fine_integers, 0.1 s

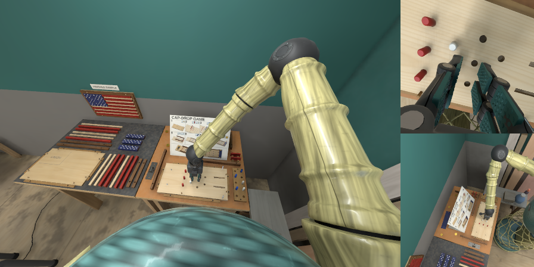R 491 100 931, 0 0 -100, 6 -100 0, 26. Base. Camera 128 15 1685, 69 11 -72, 16 -99 0
49137,9964,93097,-31378,-920,-20,2568,0,0,0

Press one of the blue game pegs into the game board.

50831,4639,93279,-31372,-909,56,2568,21,0,3
